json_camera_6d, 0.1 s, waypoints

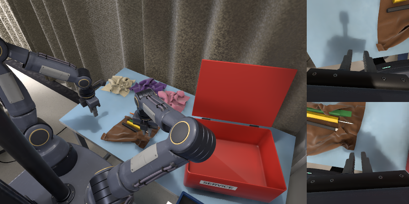R -29 143 909, 1 69 72, 96 19 -19, 15. L -305 52 1000, -1 70 72, 66 54 -52, 26. Base. Camera 868, 0 -70 -72
{"right": {"position": [-0.029, 0.143, 0.909], "rotation": [0.274, -0.693, 0.667, 0.962, 0.194, -0.194], "gripper": 0.015}, "left": {"position": [-0.305, 0.052, 1.000], "rotation": [0.755, -0.466, 0.461, 0.656, 0.544, -0.524], "gripper": 0.026}, "base": [0.000, 0.000, 0.000]}

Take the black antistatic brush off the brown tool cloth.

{"right": {"position": [-0.028, 0.143, 0.917], "rotation": [0.120, -0.715, 0.689, 0.993, 0.078, -0.093], "gripper": 0.015}, "left": {"position": [-0.286, 0.053, 1.004], "rotation": [0.848, -0.375, 0.373, 0.529, 0.611, -0.589], "gripper": 0.026}, "base": [0.000, 0.000, 0.000]}
